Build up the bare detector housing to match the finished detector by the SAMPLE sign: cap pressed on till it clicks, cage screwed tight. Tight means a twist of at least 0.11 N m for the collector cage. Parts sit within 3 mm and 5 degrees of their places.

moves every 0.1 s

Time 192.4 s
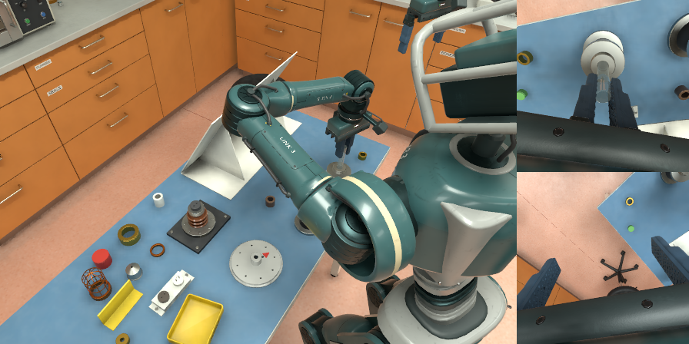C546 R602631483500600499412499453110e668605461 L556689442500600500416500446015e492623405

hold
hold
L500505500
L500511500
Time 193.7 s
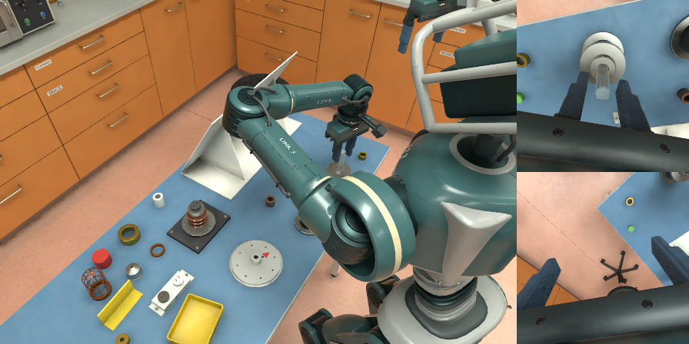C546 R602631483500600499412499453110e668605461 L556690442500600500416500446034e492624405

L498471498500499500500e499482494
L493471494500498500506
L482474485500496500500
L470479477500495500500
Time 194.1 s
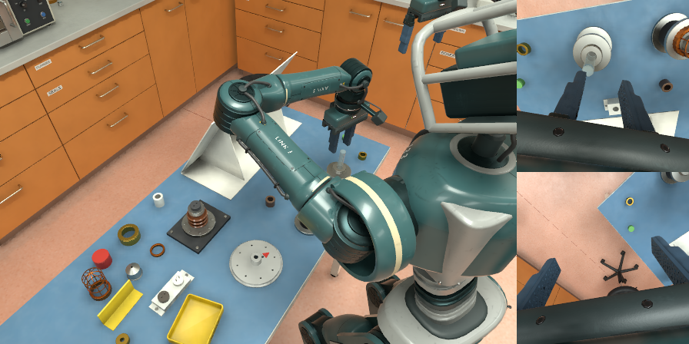C546 R603631483500600499412499453110e668606461 L552680439500600500417500444040e488617400

L462483473500495500500
L457486473500494500500
L454489474499494500500e469499455
L454491477499494500503e473500454
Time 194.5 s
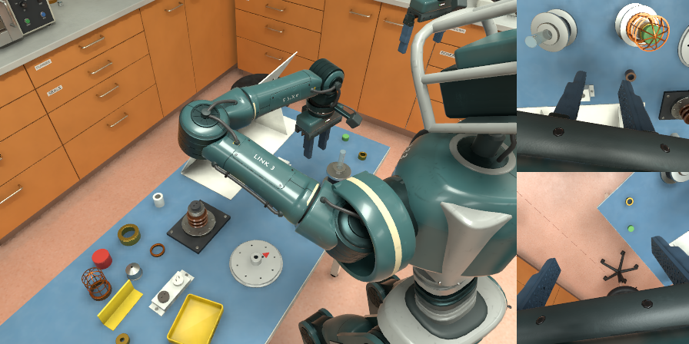C546 R602631483500600499412499453110e668605461 L532673426500600500423500436040e474616382

L452493479499494500500
L450494481499494501504
L449495483500494501500
L449496485500494500500
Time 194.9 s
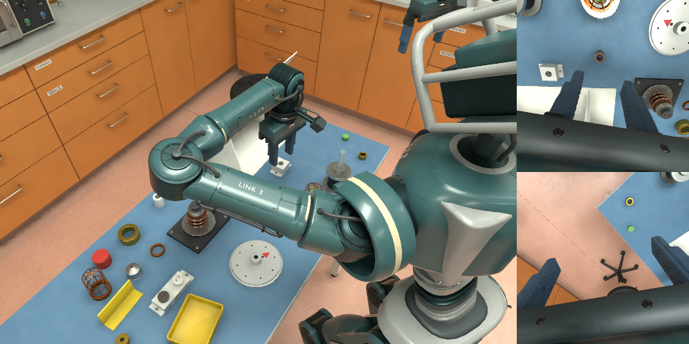C546 R602631483500600499412499453110e668605461 L513670419500600500429500430045e464620361

L448497488499494500500
L448498491499494501504e495508468
L447500493500494501500e497507471
L447501495500494501500e498508477
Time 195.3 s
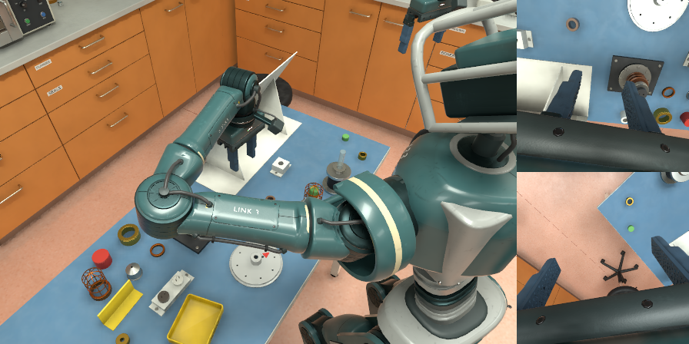C546 R603631483500600499412499453110e668605461 L487669415500600500436500423049e461624345

L447503498500494501500e499507485
L447505501500494501504
L447507503500494500500
L448509505500494500500
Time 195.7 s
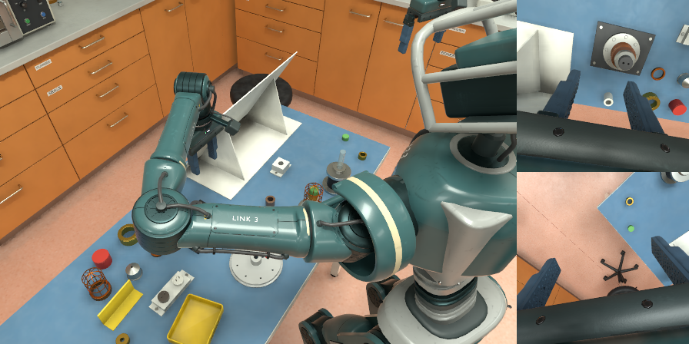C546 R602631483500600499412499453110e668605461 L463672415501600500444501417053e461627340

L449512508500494501500
L451516511500494501500
L453521513500494501500
L456525514500494501500
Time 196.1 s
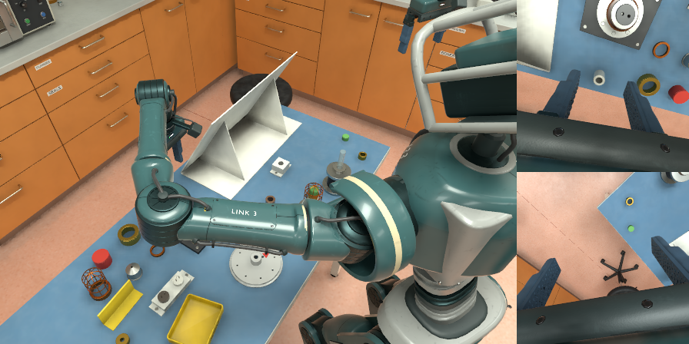C546 R602631483500600499412499453110e668605461 L445678419501600500450500413053e460629346

L461532515500494501500
L468538515500494501500e502508526
L477543512500494501500
L486544509501495501500
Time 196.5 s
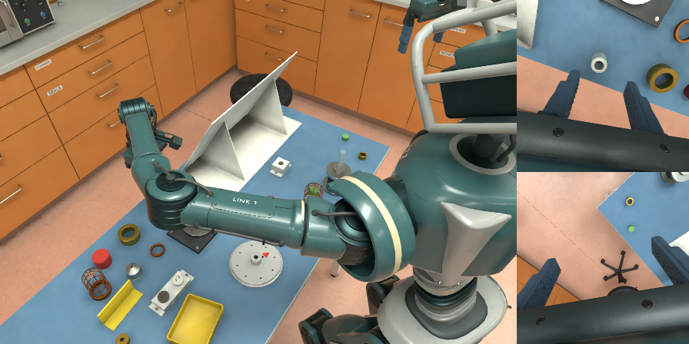C546 R602631483500600499412499453110e668606461 L429697425501600499460500408053e461634357

L494538505501497501500
R500500500 L499526503
L500513501500499501500
hold
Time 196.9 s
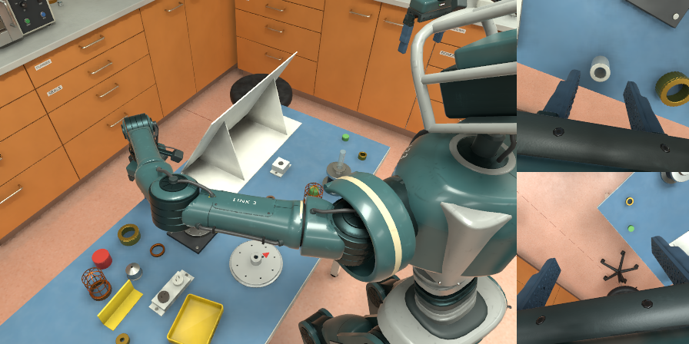C546 R602631483500600499412499453110e668606461 L428706426500600500462500407053e461638359

hold
hold
L500509502
L500518503
L500523502
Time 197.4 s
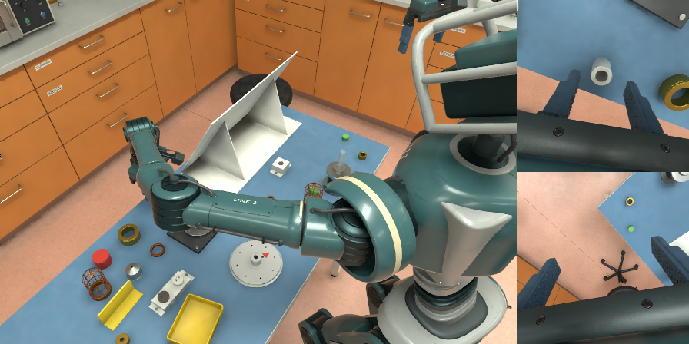C546 R603631483500600499412499453110e668606461 L429710426500600500462500408053e462640360

L500522502
L500519501
L500513500
L500506500
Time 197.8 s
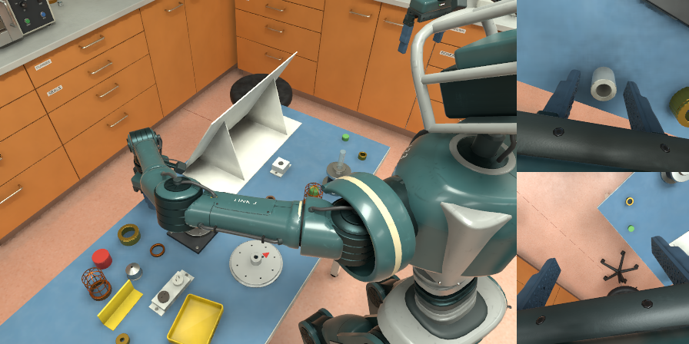C546 R602631483500600499412499453110e668606461 L428718427500600500462500407053e462644362

L500502500
hold
L500500500500500500469
hold
